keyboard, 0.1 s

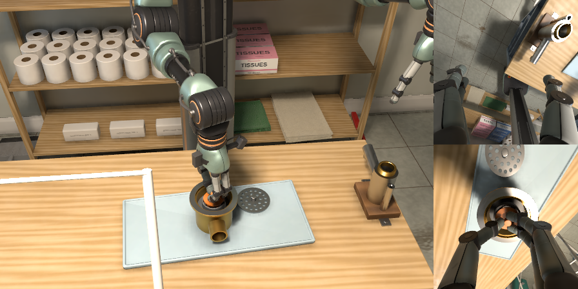R -14 755 693, 0 100 -2, 54 -2 -84, 2, tips 0 -10 146, 12 8 146, -12 9 147. L 481 620 902, 0 100 0, -86 0 -51, 126, tips 0 75 145, 12 -74 147, -12 -74 147. Camera 861, 0 66 75, 100 1 0

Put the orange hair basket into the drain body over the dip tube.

R> f6 x2
